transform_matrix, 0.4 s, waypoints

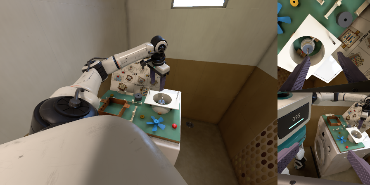R 335 -119 442, -26 77 -58, 92 38 8, 128. L 475 533 182, 20 17 -96, -11 98 15, 73. Base. Head 63 36. Camera 110 78 537, 37 72 -58, 89 -46 0
right matrix: -0.284 0.923 -0.261 0.335 0.516 0.376 0.770 -0.119 0.808 0.084 -0.583 0.442; gripper: 0.128
left matrix: -0.973 -0.108 0.204 0.475 -0.075 0.983 0.167 0.533 -0.218 0.147 -0.965 0.182; gripper: 0.073
base: 0.000 0.000 0.000
head: 1.095 0.624

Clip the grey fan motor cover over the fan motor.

right matrix: -0.284 0.923 -0.260 0.335 0.517 0.376 0.769 -0.118 0.808 0.084 -0.583 0.442
left matrix: -0.823 0.501 0.268 0.448 0.558 0.800 0.219 0.582 -0.105 0.330 -0.938 0.195
base: 0.000 0.000 0.001
head: 1.086 0.621
